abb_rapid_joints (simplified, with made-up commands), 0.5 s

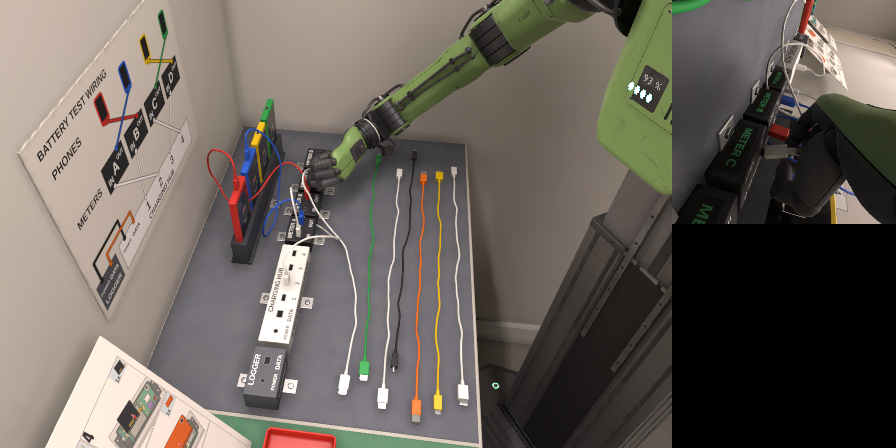R joints -27 44 54 53 -33, 316 -523 57, 84 -41 -37, 46 88 7, 0, tips 18 36 106, 19 59 108, 7 43 68, -10 41 62. Torso joints 864. Base. Camera 613 292 824, -28 -63 -73, -91 41 0
MoveAbsJ [-27.4,44.2,53.9,53.3,-33.4], v10, fine, tool0;
g_MoveTo 0.4;
Set_thumb [17.7,35.5,105.8];
Set_index [18.8,58.5,107.8];
Set_middle [6.6,43.4,68.3];
Set_ring [-10.3,41.0,62.1];
Set_torso [864.0];
Set_base [0.0,0.0,0.0];

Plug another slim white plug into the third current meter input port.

MoveAbsJ [-32.3,45.7,58.7,55.1,-33.3], v60, fine, tool0;
g_MoveTo 8.1;
Set_thumb [17.7,31.0,106.6];
Set_index [17.4,63.6,107.6];
Set_middle [5.8,44.0,76.0];
Set_ring [-10.3,40.8,65.6];
